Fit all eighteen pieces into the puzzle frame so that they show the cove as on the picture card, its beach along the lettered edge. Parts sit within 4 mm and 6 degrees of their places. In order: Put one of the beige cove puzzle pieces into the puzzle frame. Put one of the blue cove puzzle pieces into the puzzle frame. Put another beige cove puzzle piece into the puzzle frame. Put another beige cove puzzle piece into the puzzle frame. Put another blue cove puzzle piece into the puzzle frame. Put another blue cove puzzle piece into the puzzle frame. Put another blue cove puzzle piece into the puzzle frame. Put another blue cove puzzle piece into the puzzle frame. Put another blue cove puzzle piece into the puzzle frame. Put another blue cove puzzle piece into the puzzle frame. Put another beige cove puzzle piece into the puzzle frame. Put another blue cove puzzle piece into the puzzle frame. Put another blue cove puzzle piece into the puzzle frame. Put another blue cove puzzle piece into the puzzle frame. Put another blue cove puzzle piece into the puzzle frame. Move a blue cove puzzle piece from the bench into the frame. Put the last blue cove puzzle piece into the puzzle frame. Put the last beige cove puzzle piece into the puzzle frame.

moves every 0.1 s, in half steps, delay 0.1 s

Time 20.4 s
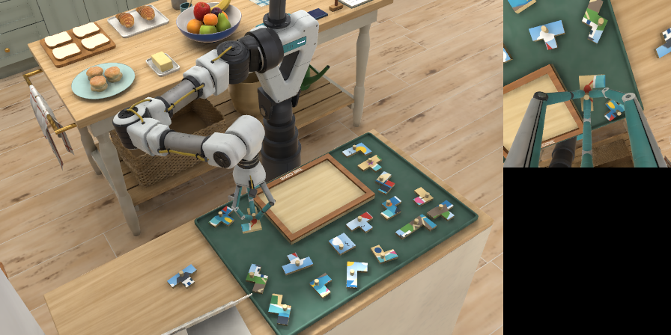C544 R478778494500600499405500531008t500488697i508505697m492505697e399725532

R603498622500388500500i494496498e557508456
R605498624503388500500e567508449
R605498624503388500500
R605498624501388501500t500505499i494495497m506496498
R604498622500388500500
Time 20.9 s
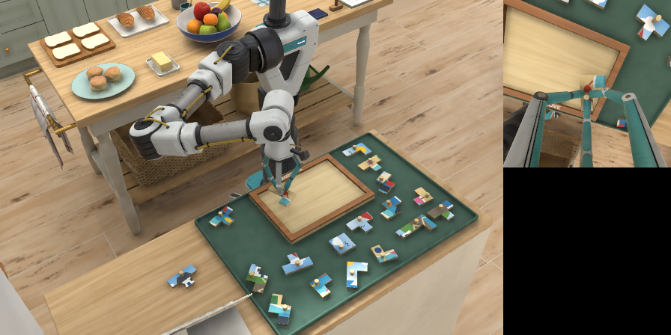C544 R499778518500600499411500455008t500488697i508505697m492505697e413727522

R604496622501388499500e619496446
R602496621501390499500e628486451
R597498615501394501500e629468458
R583508600501410501500t500506498e615474468
R566516581500428500500
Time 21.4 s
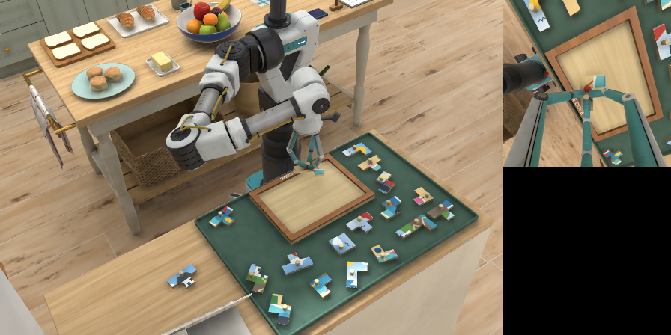C544 R519778542500600499468499405008t500488698i508505697m492504697e440726510

R543530556501452499500
R524538532501472499500
R511538515
R504532507
R501520504
